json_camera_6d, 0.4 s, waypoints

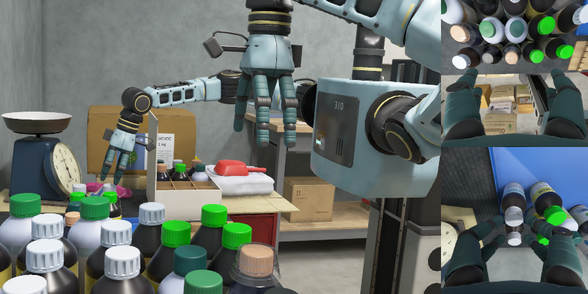R -306 79 1264, -35 93 9, 23 18 -96, 33, tips 19 -24 131, 19 24 131, -19 24 131, -19 -24 131. L 60 -24 657, -5 98 18, -21 -18 96, 112, tips 19 66 131, 19 -66 131, -19 -66 131, -19 66 131. Base. Camera 1226, 6 -98 -18
{"right": {"position": [-0.306, 0.079, 1.264], "rotation": [0.907, 0.314, 0.281, 0.234, 0.180, -0.955], "gripper": 0.033, "thumb": [0.019, -0.024, 0.131], "index": [0.019, 0.024, 0.131], "middle": [-0.019, 0.024, 0.131], "ring": [-0.019, -0.024, 0.131]}, "left": {"position": [0.060, -0.024, 0.657], "rotation": [-0.977, -0.015, -0.212, -0.206, -0.184, 0.961], "gripper": 0.112, "thumb": [0.019, 0.066, 0.131], "index": [0.019, -0.066, 0.131], "middle": [-0.019, -0.066, 0.131], "ring": [-0.019, 0.066, 0.131]}, "base": [0.000, 0.000, 0.000]}

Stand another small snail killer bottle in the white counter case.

{"right": {"position": [-0.306, 0.089, 1.266], "rotation": [0.907, 0.314, 0.281, 0.234, 0.180, -0.955], "gripper": 0.033, "thumb": [0.019, -0.024, 0.131], "index": [0.019, 0.024, 0.131], "middle": [-0.019, 0.024, 0.130], "ring": [-0.019, -0.024, 0.131]}, "left": {"position": [0.060, -0.024, 0.658], "rotation": [-0.977, -0.014, -0.212, -0.206, -0.184, 0.961], "gripper": 0.112, "thumb": [0.019, 0.066, 0.131], "index": [0.019, -0.066, 0.131], "middle": [-0.019, -0.066, 0.131], "ring": [-0.019, 0.066, 0.131]}, "base": [0.000, 0.000, 0.000]}
